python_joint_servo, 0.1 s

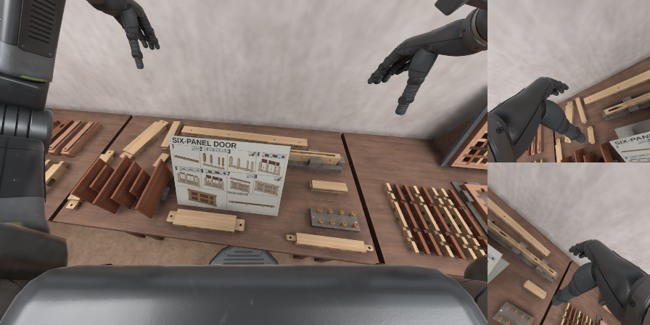R joints 98 72 -60 118 83 -96 44, 400 -321 465, 0 0 -100, 100 0 0, 96, tips 15 -12 123, 21 106 124, 4 106 125, -13 107 122, -28 104 102. L joints 87 38 -44 87 57 -105 32, 548 254 486, 0 0 -100, -100 0 0, 96, tips 15 12 123, 21 -106 124, 4 -106 125, -13 -107 122, -28 -104 102. Torso joints 389. Base. Head 0 55. Camera 63 0 672, 57 0 -82, 0 -100 0
right.servo_j([1.708, 1.250, -1.048, 2.059, 1.451, -1.679, 0.760])
right.gripper.move(0.096)
right.move_thumb(0.015, -0.012, 0.123)
right.move_index(0.021, 0.106, 0.124)
right.move_middle(0.004, 0.106, 0.125)
right.move_ring(-0.013, 0.107, 0.122)
right.move_little(-0.028, 0.104, 0.102)
left.servo_j([1.518, 0.660, -0.761, 1.525, 1.003, -1.836, 0.566])
left.gripper.move(0.096)
left.move_thumb(0.015, 0.012, 0.123)
left.move_index(0.021, -0.106, 0.124)
left.move_middle(0.004, -0.106, 0.125)
left.move_ring(-0.013, -0.107, 0.122)
left.move_little(-0.028, -0.104, 0.102)
torso.move(0.389)
base.move(0.000, 0.000, 0.000)
head.move(-0.001, 0.958)

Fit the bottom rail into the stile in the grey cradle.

right.servo_j([1.709, 1.246, -1.049, 2.058, 1.449, -1.680, 0.761])
left.servo_j([1.517, 0.661, -0.761, 1.523, 1.004, -1.833, 0.564])
base.move(0.001, 0.003, 0.000)
